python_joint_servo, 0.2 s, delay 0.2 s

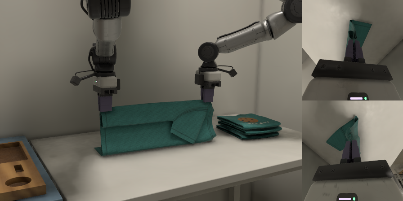R joints -32 34 -40 114 2 -68 -39, 79 -207 165, 0 0 -100, -100 1 0, 4. L joints -44 6 -13 114 -5 -69 -75, 84 187 164, 0 0 -100, 100 -1 0, 4. Torso joints 712. Base. Camera -975 529 385, 89 -43 -18, -43 -90 0
right.servo_j([-0.561, 0.602, -0.693, 1.993, 0.029, -1.191, -0.684])
right.gripper.move(0.004)
left.servo_j([-0.773, 0.108, -0.228, 1.982, -0.093, -1.208, -1.312])
left.gripper.move(0.004)
torso.move(0.712)
base.move(0.000, 0.000, 0.000)

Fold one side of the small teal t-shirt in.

right.servo_j([-0.613, 0.582, -0.709, 1.910, -0.062, -1.071, -0.646])
left.servo_j([-0.822, 0.114, -0.235, 1.902, -0.120, -1.046, -1.283])
